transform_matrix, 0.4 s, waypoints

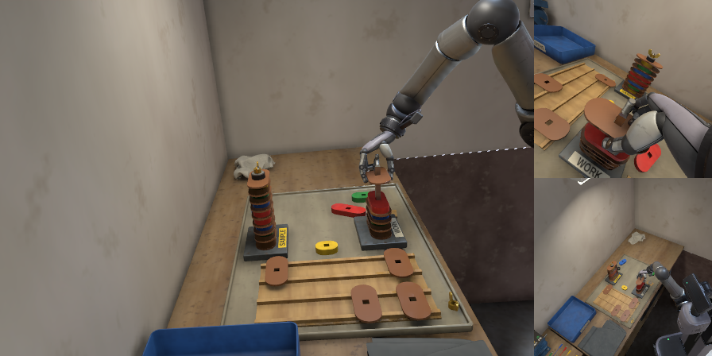R 287 -459 171, 29 33 -90, 72 -69 -2, 30, tips 13 10 105, 13 68 106, 5 36 62, -8 34 56. Base. Camera 1143 164 622, -59 -72 -38, -74 66 -11
matrix: 0.631 0.721 0.285 0.287 0.643 -0.692 0.328 -0.459 0.434 -0.024 -0.900 0.171; gripper: 0.030; thumb: 0.013 0.010 0.105; index: 0.013 0.068 0.106; middle: 0.005 0.036 0.062; ring: -0.008 0.034 0.056
base: 0.000 0.000 0.000

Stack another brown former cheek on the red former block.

matrix: 0.632 0.721 0.286 0.287 0.642 -0.693 0.327 -0.460 0.434 -0.023 -0.901 0.144; gripper: 0.029; index: 0.013 0.069 0.106; middle: 0.005 0.036 0.063; ring: -0.008 0.034 0.055
